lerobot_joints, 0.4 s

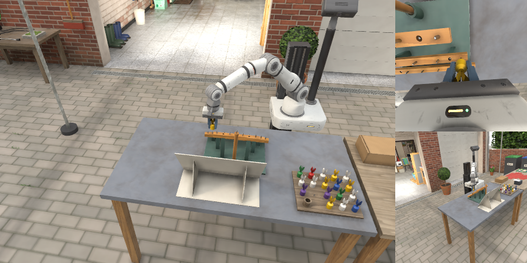R joints 53 43 64 0 73 -50, 459 -531 178, -1 0 -100, -6 -100 0, 25. Torso joints 422. Base. Camera 1703 -466 1126, -78 -10 -62, -11 99 -1
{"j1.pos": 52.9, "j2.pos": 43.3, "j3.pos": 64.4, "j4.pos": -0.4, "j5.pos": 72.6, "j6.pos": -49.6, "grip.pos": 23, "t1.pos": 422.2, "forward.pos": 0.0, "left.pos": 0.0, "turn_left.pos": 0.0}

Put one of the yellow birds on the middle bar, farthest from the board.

{"j1.pos": 53.1, "j2.pos": 43.9, "j3.pos": 66.6, "j4.pos": 0.0, "j5.pos": 69.5, "j6.pos": -49.9, "grip.pos": 16, "t1.pos": 422.2, "forward.pos": 0.0, "left.pos": 0.0, "turn_left.pos": 0.0}
